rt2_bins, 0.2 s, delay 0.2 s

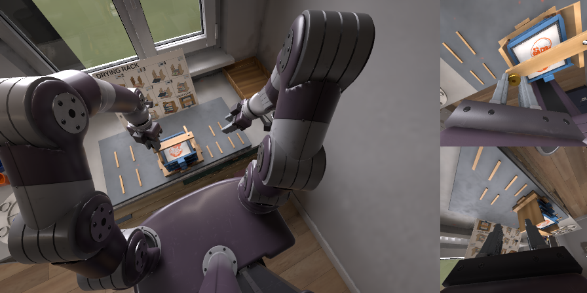R 341 -223 226, 37 43 -82, -76 64 0, 48. L 390 69 200, -9 7 -99, -63 -77 1, 24. Base. Camera 0 -29 785, 42 -20 -88, -43 -90 0

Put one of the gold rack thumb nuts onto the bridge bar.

0 128 128 128 128 128 128 126 128 128 125 128 128 128 214 128 128 128
